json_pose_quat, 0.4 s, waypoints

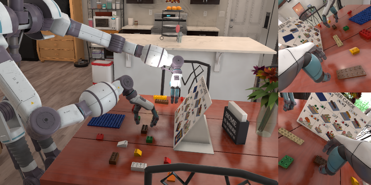R 633 150 829, 0 0 -100, 99 11 0, 58, tips 22 19 153, 34 98 154, 9 97 154. L 739 523 833, -2 1 -100, -25 97 1, 58, tips 22 -19 153, 33 -97 154, 9 -97 154. Base. Camera 905 -961 1452, -25 90 -36, 96 27 1
{"right": {"position": [0.633, 0.150, 0.829], "rotation": [0.000, -0.666, -0.746, 0.003], "gripper": 0.058, "thumb": [0.022, 0.019, 0.153], "index": [0.034, 0.098, 0.154], "middle": [0.009, 0.097, 0.154]}, "left": {"position": [0.739, 0.523, 0.833], "rotation": [0.008, 0.125, -0.992, -0.004], "gripper": 0.058, "thumb": [0.022, -0.019, 0.153], "index": [0.033, -0.097, 0.154], "middle": [0.009, -0.097, 0.154]}, "base": [0.000, 0.000, 0.000]}

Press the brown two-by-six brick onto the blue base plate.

{"right": {"thumb": [0.022, 0.018, 0.153], "index": [0.034, 0.097, 0.155], "middle": [0.009, 0.097, 0.155]}, "left": {"position": [0.721, 0.530, 0.834], "rotation": [0.003, 0.399, -0.917, -0.002], "gripper": 0.059, "index": [0.034, -0.097, 0.155]}}
